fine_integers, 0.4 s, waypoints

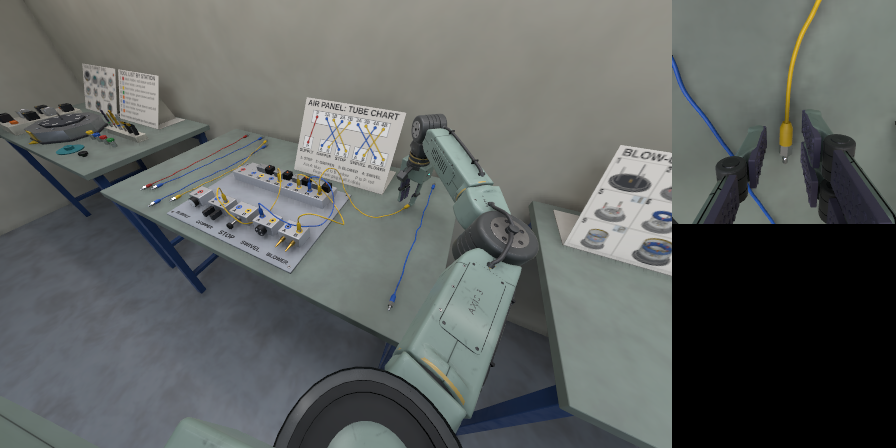R 905 -28 879, 8 1 -100, 54 84 5, 26. Base. Camera 235 25 1354, 69 21 -69, 30 -95 0
90481,-2815,87869,8705,29435,421,2643,0,0,0

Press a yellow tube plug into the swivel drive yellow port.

91320,-2841,83847,9009,29232,426,2644,7,-2,-1
